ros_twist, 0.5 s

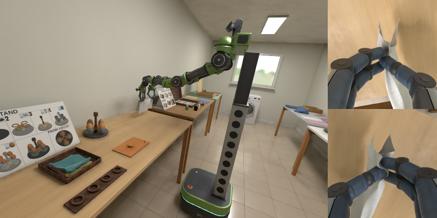R 813 -86 1021, 1 1 -100, -92 -39 -1, 0, tips 0 -5 141, 12 6 144, -12 8 145. L 809 116 1020, -1 0 -100, 93 -37 -1, 0, tips 0 5 145, 12 -5 147, -12 -3 147. Base. Camera -61 1470 1381, 39 -88 -26, -90 -43 11

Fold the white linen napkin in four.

right_twist: {linear: {x: -0.030, y: -0.002, z: -0.006}, angular: {x: 0.00, y: 0.00, z: 0.02}}
right_gripper: {position: 0.000}
right_thumb: {thumb_x: 0.000, thumb_y: 0.000, thumb_z: 0.000}
right_index: {index_x: 0.000, index_y: 0.000, index_z: 0.000}
right_middle: {middle_x: 0.000, middle_y: 0.000, middle_z: 0.000}
left_twist: {linear: {x: -0.030, y: -0.002, z: -0.005}, angular: {x: -0.01, y: -0.01, z: -0.03}}
left_gripper: {position: 0.000}
left_thumb: {thumb_x: 0.000, thumb_y: 0.000, thumb_z: 0.000}
left_index: {index_x: 0.000, index_y: 0.000, index_z: 0.000}
left_middle: {middle_x: 0.000, middle_y: 0.000, middle_z: 0.000}
cmd_vel: {linear: {x: 0.000, y: 0.000}, angular: {z: 0.000}}
